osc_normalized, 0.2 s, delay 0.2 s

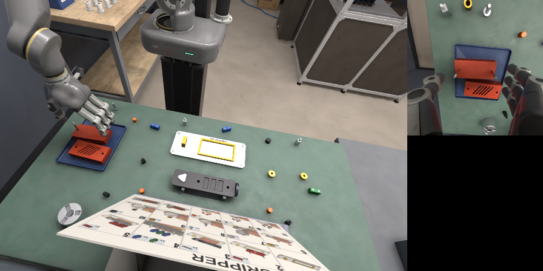R 443 -198 92, 0 0 -100, -11 99 0, 135, tips 0 -80 176, 30 78 178, 0 78 178, -30 78 178. Base. Camera 783 260 641, -59 -7 -80, -24 97 9

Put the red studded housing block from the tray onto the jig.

[0.001, 0.000, -0.096, 0.000, 0.000, 0.000, -0.77, 0.000, 0.000, 0.000, 0.000, 0.000, 0.000, 0.000, 0.000, 0.000, 0.000, 0.000, 0.000, 0.000, 0.000, 0.000]
